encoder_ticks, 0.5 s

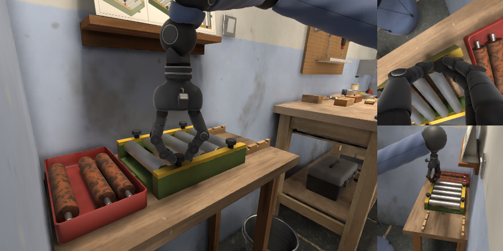R joints 117 10 -107 108 -71 22 148, 647 113 99, 0 0 -100, 78 63 0, 21, tips 0 -26 176, 15 14 176, -15 21 177. Torso joints 516. Base. Camera 391 475 298, 51 -82 -27, -84 -54 2
3382,2167,836,3275,1241,2298,3734,21,0,-26,176,15,14,176,-15,21,177,516,0,0,2048

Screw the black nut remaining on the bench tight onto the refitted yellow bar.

3435,2164,806,3251,1247,2309,3498,37,0,-30,177,15,28,178,-15,29,178,515,0,0,2048
